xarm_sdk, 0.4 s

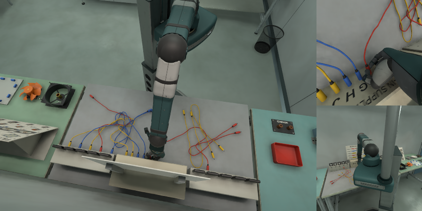R 357 -535 45, -18 -70 -69, 48 55 -68, 0, tips 19 35 107, 19 57 108, 7 45 62. Base. Camera 490 -578 943, -33 30 -90, 70 72 -1
arm.set_servo_cartesian([356.5, -534.7, 45.2, -135.4, 13.5, 152.2])
arm.set_gripper_position(4)
arm.move_thumb(19.4, 35.3, 107.1)
arm.move_index(18.9, 56.7, 108.1)
arm.move_middle(6.5, 44.8, 62.4)
base.move(0.0, 0.0, 0.0)

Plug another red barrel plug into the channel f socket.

arm.set_servo_cartesian([356.0, -533.4, 46.5, -135.4, 13.4, 152.2])
arm.set_gripper_position(57)
arm.move_thumb(20.2, 30.0, 108.2)
arm.move_index(18.8, 61.0, 108.4)
arm.move_middle(6.5, 44.8, 62.3)
base.move(-0.2, 0.0, 0.0)
